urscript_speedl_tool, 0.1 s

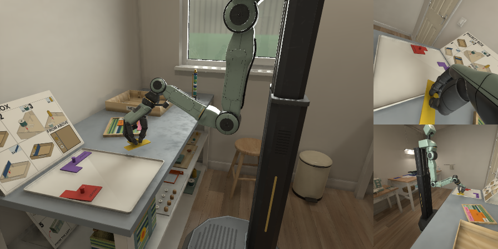R -217 473 958, 0 100 -2, -88 -1 -48, 4, tips 20 42 148, 31 64 150, 9 66 150, -13 52 67. Base. Camera 551, 1 38 93, 100 -2 0

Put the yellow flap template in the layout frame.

speedl(in_tool([-0.250, -0.035, 0.001, -0.02, 0.03, 0.64]), a=5)
rq_move(255)
set_thumb([0.000, 0.000, 0.000])
set_index([0.000, 0.000, 0.000])
set_middle([0.000, 0.000, 0.000])
set_ring([0.000, 0.000, 0.000])
set_base([0.000, 0.000, 0.00])
